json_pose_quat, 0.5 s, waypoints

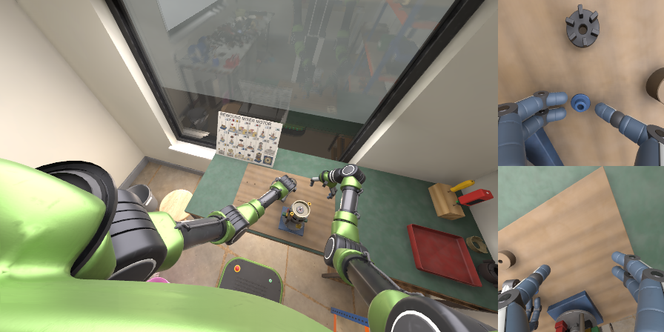R 619 -239 108, -1 -3 -100, -39 -92 3, 90, tips 0 -54 145, 12 53 147, -12 53 146. L 574 -63 18, -3 1 -100, 92 -38 -3, 35, tips 0 27 130, 12 -26 131, -12 -26 131. Base. Camera 104 20 947, 54 17 -82, 29 -96 0
{"right": {"position": [0.619, -0.239, 0.108], "rotation": [0.014, 0.980, -0.197, -0.003], "gripper": 0.090, "thumb": [0.000, -0.054, 0.145], "index": [0.012, 0.053, 0.147], "middle": [-0.012, 0.053, 0.146]}, "left": {"position": [0.574, -0.063, 0.018], "rotation": [0.012, -0.832, -0.555, 0.009], "gripper": 0.035, "thumb": [0.000, 0.027, 0.130], "index": [0.012, -0.026, 0.131], "middle": [-0.012, -0.026, 0.131]}, "base": [0.000, 0.000, 0.000]}

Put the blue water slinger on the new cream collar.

{"right": {"gripper": 0.091, "thumb": [0.000, -0.055, 0.145], "index": [0.012, 0.054, 0.147], "middle": [-0.012, 0.053, 0.147]}, "left": {"position": [0.574, -0.063, 0.014], "rotation": [0.013, -0.832, -0.555, 0.010]}}
